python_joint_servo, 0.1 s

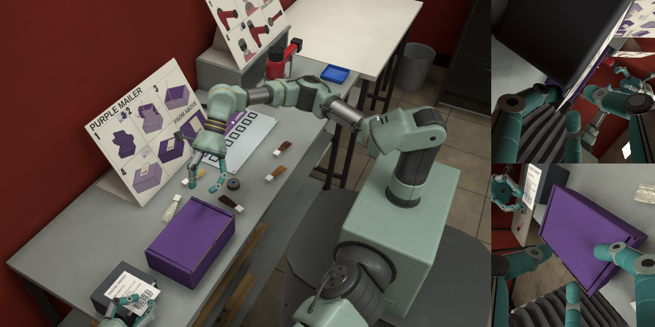R joints 86 28 -76 89 -87 78 -52, 521 24 969, -10 71 -70, -10 -71 -70, 53, tips 0 -35 146, 30 17 146, -30 17 147. L joints 46 71 -54 78 -56 89 -60, 472 351 885, 16 -93 -34, 88 -2 47, 29, tips 0 23 147, 19 -11 147, -19 -11 147. Torso joints 277. Base. Camera 12 672 1849, 35 -62 -70, -87 -49 0
right.servo_j([1.495, 0.494, -1.329, 1.548, -1.524, 1.362, -0.914])
right.gripper.move(0.053)
right.move_thumb(0.000, -0.035, 0.146)
right.move_index(0.030, 0.017, 0.146)
right.move_middle(-0.030, 0.017, 0.147)
left.servo_j([0.808, 1.240, -0.942, 1.355, -0.984, 1.556, -1.050])
left.gripper.move(0.029)
left.move_thumb(0.000, 0.023, 0.147)
left.move_index(0.019, -0.011, 0.147)
left.move_middle(-0.019, -0.011, 0.147)
torso.move(0.277)
base.move(0.000, 0.000, 0.000)

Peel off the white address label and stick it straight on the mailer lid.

right.gripper.move(0.054)
right.move_middle(-0.030, 0.017, 0.146)
left.servo_j([0.806, 1.239, -0.942, 1.357, -0.983, 1.553, -1.050])
left.gripper.move(0.028)
left.move_thumb(0.000, 0.021, 0.147)
left.move_index(0.017, -0.010, 0.147)
left.move_middle(-0.018, -0.010, 0.147)
